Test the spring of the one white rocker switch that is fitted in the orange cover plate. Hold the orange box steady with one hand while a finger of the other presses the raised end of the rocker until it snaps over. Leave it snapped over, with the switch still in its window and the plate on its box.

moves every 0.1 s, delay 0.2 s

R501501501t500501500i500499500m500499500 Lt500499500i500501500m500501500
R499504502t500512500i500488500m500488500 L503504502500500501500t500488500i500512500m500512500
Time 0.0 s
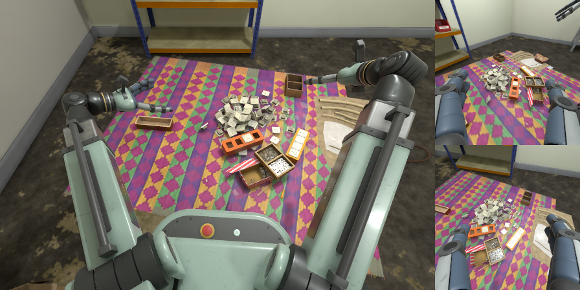C554 R591605393492564576598490519126t500425646i512574647m488574647e585577327 L450625393580531552553503416126t500575645i512426647m488426647e414607340

R497510504499500500500 L508509503499500502500i500512500m500512500
R492520508498499499500t500510499i500490499m500490499 L517519507498501503500t500489500i500511500m500511500
R487531512497499498500t500507499i500490499m500490499 L525529510497501505500t500493500i500504500m500504500
R482542516497499497500t500506500i500496500m500496500 L534539514496502507500t500495500i500504500m500504500
R478550520496499497500t500506500i500495500m500495500 L540547516495502509500t500501500i500502500m500502500
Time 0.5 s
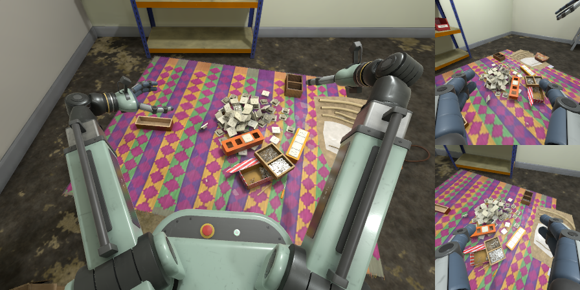C554 R590609394492565576598489519106t500438646i512560647m488560647e584580329 L453628394580533551553503415106t500562646i512439647m488439647e418610342

R476555521496498497500t500500501i500498500m500498500 L544552518495503510500t500495502i500509501m500509501
R476557522495498497500t500502501i500492500m500492500 L545555518494502511500t500499500i500502500m500502500
R475558522495498497500t500502500i500498500m500498500 L546556518494502511500t500492500i500506500m500506500
R476559521495498496500i500499500m500499500 L545557518494502511500t500501498i500498499m500498499
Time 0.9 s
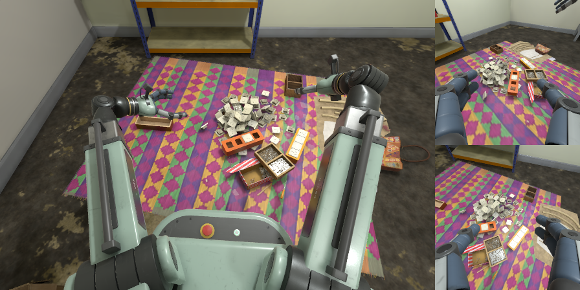C554 R582625400493568573597487521095t500442646i512555647m488555647e577592335 L466644399577543547550504414097t500558647i512444647m488444647e429617348

R476559521495498496500t500509500i500494501m500494501 L545557518495503510500t500495500i500505500m500505500
R476559520496498497500t500501499i500501500m500501500 L544557518495503510500t500503499i500497499m500497499
R476560520496499497500 L544558518494502510500i500497500m500497500
R477560519495499497500 L543559517494502511500
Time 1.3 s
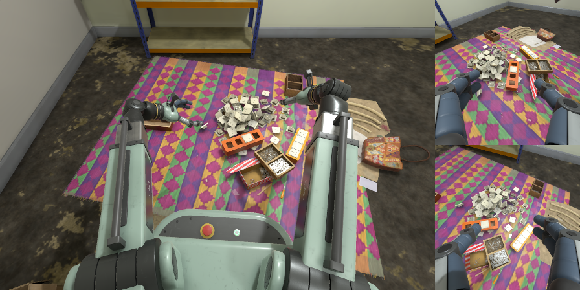C554 R575644407495572569596484524085t500448646i512550647m488550647e570604343 L480663404573554542547504412091t500555646i512447647m488447647e443627356

R478561519495499496500 L542559517494502511500
R479561518495498496500 L541560516495503511500t500501500
R479561518495498497500 L540561516495502510500
R480561517495498497500 L539562515495502510500
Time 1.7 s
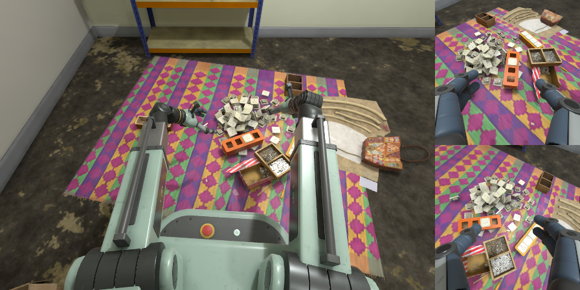C554 R567664414497576565595481526090t500446645i512553647m488553647e564618351 L494682410567565536545504411097t500557645i512443647m488443647e457638365

R483560515496498497500 L535561514495502510500
R485559513496498497500 L531560512495502510500
R488553510496499497500 L525555510495502509500
R491547507496499498500 L519550508496502508500
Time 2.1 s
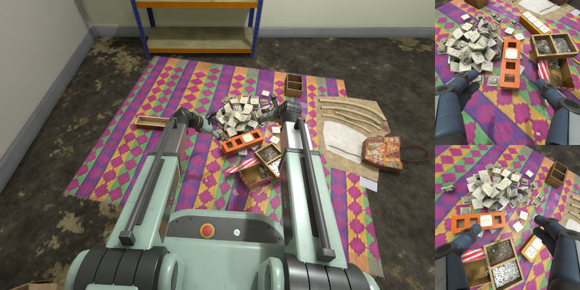C554 R561683419498579561593479529090t500446645i512553647m488553647e558633359 L507702415560574530542503409098t500558645i512443647m488443647e470651374

R495537505497499498500 L512540505497501506500
R498527502 L507529503498501504500
R499517501 L503518501
hold
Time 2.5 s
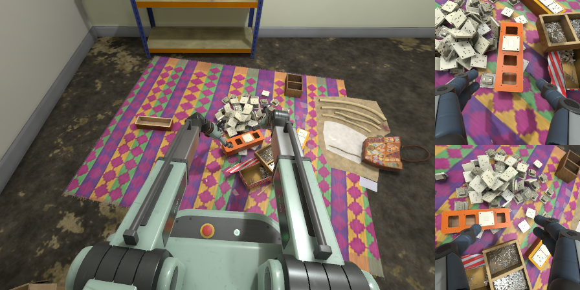C554 R558698421500582558592478531090t500446645i512553647m488553647e556643363 L513718417554580526540503408098t500558645i512443647m488443647e477661379

hold
hold
L500501500
hold
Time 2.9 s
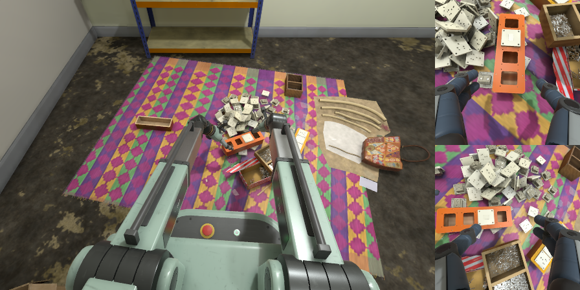C554 R558701421500582558592478532090t500446645i512553647m488553647e556645363 L513721417553581525539503408098t500558645i512443647m488443647e478662379

hold
R500501501 L500502500
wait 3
R501503502 L501507501499500501500
R501505504 L503515501
R501509507 L505525501
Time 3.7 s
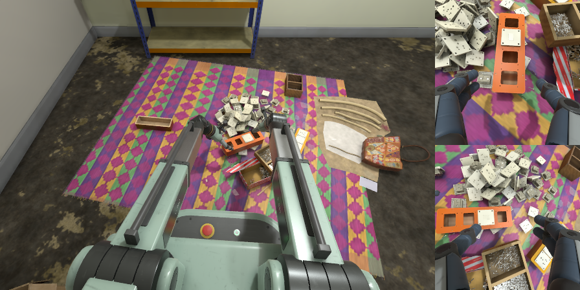C554 R558701421500582558592478532090t500446645i512553647m488553647e556645363 L513721417553581525539503408098t500558645i512443647m488443647e478663379

R501511510 L507533501t500494500i500504500m500504500
R500514514 L507536501
R500517516 L506535501i500504500m500504500
R500519516 L503529500i500504500m500504500
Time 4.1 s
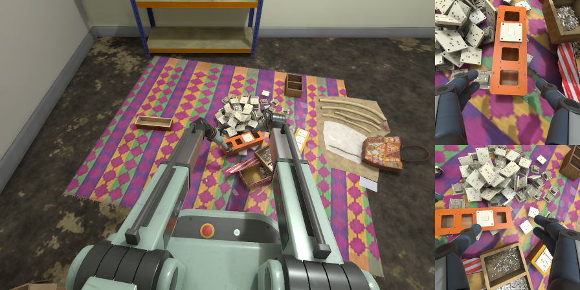C554 R558704424500582557592478532090t500446645i512553647m488553647e556647366 L515729418553582524539502408094t500555645i512445647m488445647e479671381

R501521515 L501522500i500504500m500504500
R501522514 L500513500t500499500i500504500m500504500
R501522513 Lt500497500i500505500m500505500
R501522511 Lt500497500i500505500m500505500
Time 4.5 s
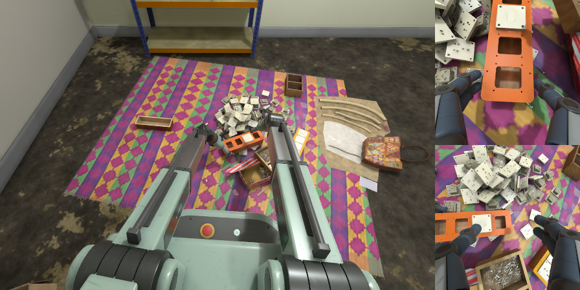C554 R558709429500582557592478532090t500446645i512553647m488553647e556653371 L516738418553582524539502408086t500552645i512449647m488449647e480678381

R500521508 Lt500497500i500505500m500505500
R500519506 Lt500497500i500505500m500505500
R500516504 Lt500497500i500505500m500505500
R500513502 Lt500496500i500505500m500505500
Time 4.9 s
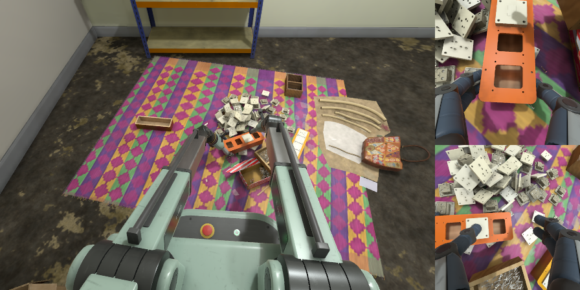C554 R558716432500582557592478532090t500446645i512553647m488553647e556659375 L516739418553582524539502408078t500549645i512455647m488455647e480678381

R500510501 Lt500502500i500505500m500505500
Li500505500m500505500
Lt500496500i500502500m500502500
Lt500488499i500506499m500506499
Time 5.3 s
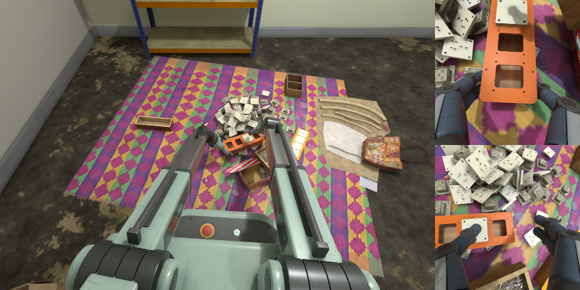C554 R558720433500582558592478532090t500446645i512553647m488553647e556662375 L516739418552582524539502408072t500548645i512460647m488460647e480678381

Lt500481498i500511498m500511498
Li500513498m500513498
Lt500481498i500515498m500515498
R501502500
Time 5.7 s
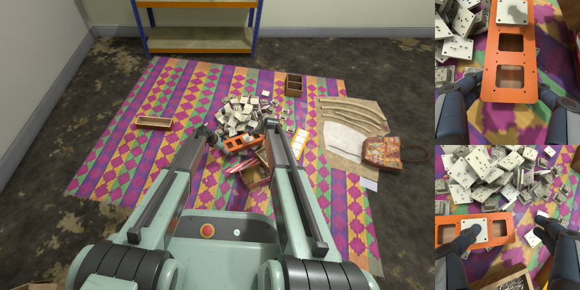C554 R558720433500582558592478532090t500446645i512553647m488553647e556662375 L516739418552582524539502408068t500546645i512461646m488461646e480678381

R501505499
R501508499
R501510499
R501510499
R500510499
R500509499
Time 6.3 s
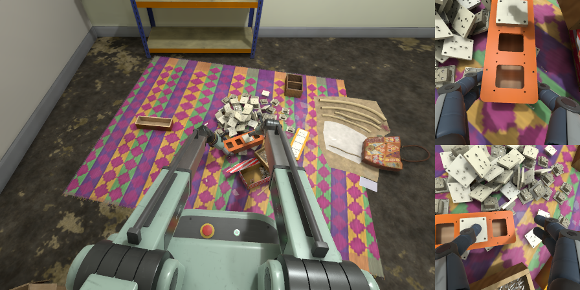C554 R558722433500582558592478532090t500446645i512553647m488553647e556664375 L516739418552582524539502408068t500546645i512461647m488461647e480678381

R500509500
R500508500
R500507500
R500508500
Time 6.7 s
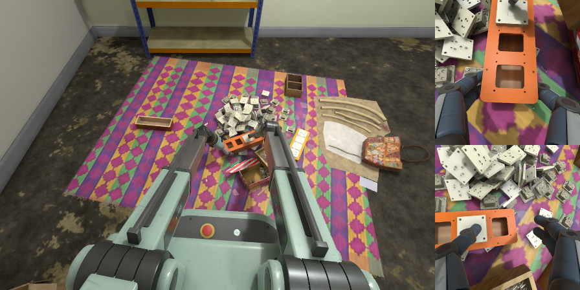C554 R558725433500582558592478532090t500446645i512553647m488553647e556666375 L516739418552582524539502408068t500546645i512461647m488461647e480678381

R500509500t500499501
hold
hold
R501502500 Lt500486499i500511499m500511499
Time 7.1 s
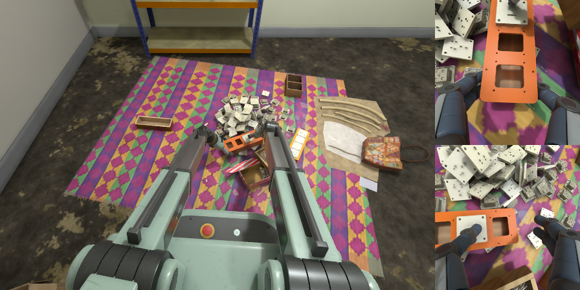C554 R558726433499582558592479532089t500447645i512553647m488553647e557666375 L516739418552582525539502408068t500546645i512461647m488461647e480678381

R501495500 Lt500495500i500504500m500504500
R500488500t500498500 Lt500501500i500499500m500499500
R499481500500500498500 Lt500503500i500497500m500497500
R499474498 Lt500505500i500495500m500495500
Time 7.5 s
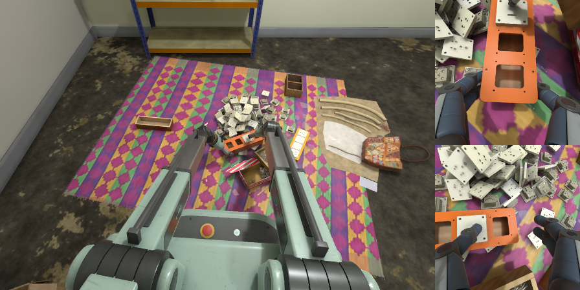C554 R558725433499582557592479532090t500446646i512553647m488553647e557665375 L516739418553582524539502408069t500547645i512460647m488461647e480678381

R500469495 L500500500t500516500i500480500m500480500
R500466491t500501500 L500495500t500514500i500483500m500483500
R500467486 L499488500t500507500
R500469481 L498476499
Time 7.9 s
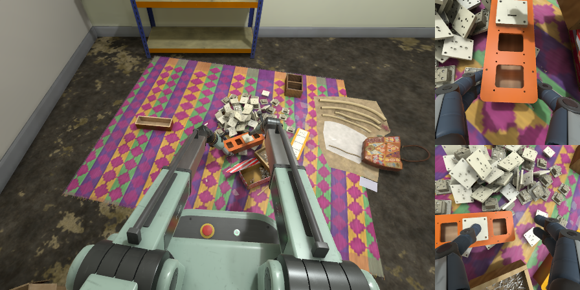C554 R558716432500582557592478532090t500445646i512553647m488553647e556657373 L516739418553582524539502408092t500557645i512448647m488448647e480678381

R500472477 L496466498t500498500
R500474475 L493458497
R500477474 L489456495
R500480476 L486456494
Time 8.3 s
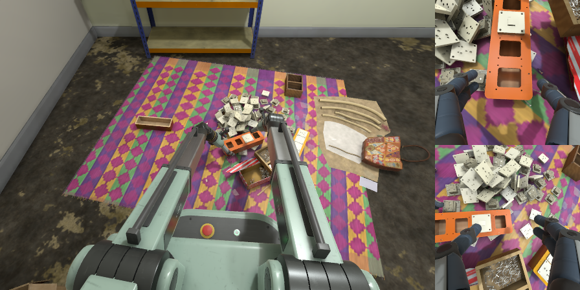C554 R558706426500582557592477532090t500446646i512553647m488553647e556648366 L515731417553582525539502408101t500560645i512442647m488442647e479669380

R500483478 L484459493
R500488483 L485468493
R500493488 L488477494
R500497494 L493487496
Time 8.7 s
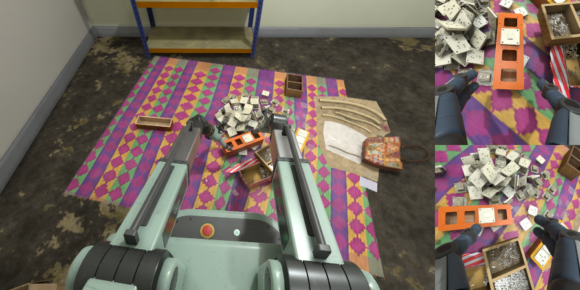C554 R558699418500582557592477532090t500446646i512553647m488553647e555642358 L510716415552582525539502408101t500559645i512441647m488442647e475657377

hold
hold
hold
hold
